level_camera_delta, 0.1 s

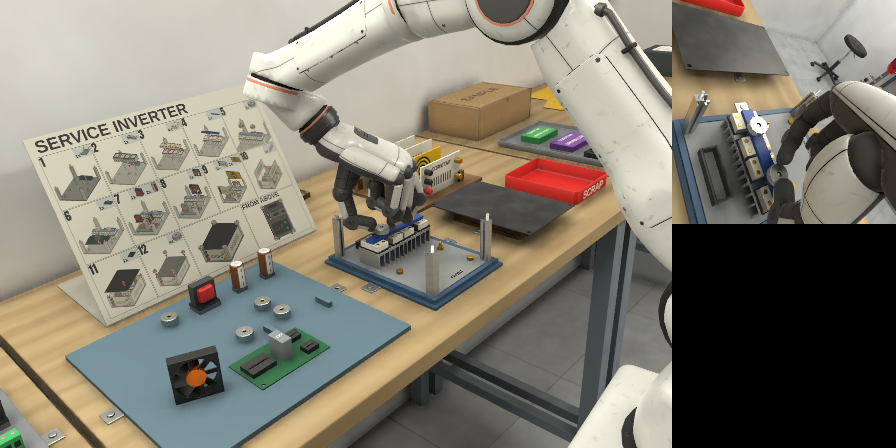R 44 451 941, 3 100 -1, 100 -3 -6, 6, tips 20 46 156, 30 82 158, 9 64 89, -15 61 80, -31 59 72. Base. Camera 512, -3 42 91, 100 7 0

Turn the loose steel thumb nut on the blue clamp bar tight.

R498502501500501500501t498499500i497501500m500500500r500500500l501499501 B500500500
